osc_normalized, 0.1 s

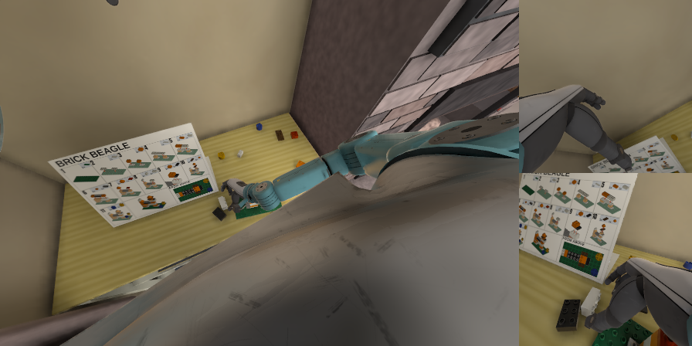R 362 -45 768, 7 54 -84, 99 -12 0, 47, tips 15 5 125, 15 89 125, 6 43 75. L 542 -31 1323, 0 0 -100, -100 0 0, 96, tips 15 12 123, 21 -106 124, 4 -106 125. Base. Camera 99 -34 1416, 40 -25 -88, -53 -85 0

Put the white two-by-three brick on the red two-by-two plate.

[0.007, 0.030, -0.050, 0.000, 0.000, 0.000, 0.01, 0.000, 0.000, 0.000, 0.000, 0.000, 0.000, 0.000, 0.000, 0.000, 0.000, 0.000, 0.000, 0.000, 0.000, 0.000, -1.00, 0.000, 0.000, 0.000, 0.000, 0.000, 0.000, 0.000, 0.000, 0.000, 0.000, 0.000, 0.000]
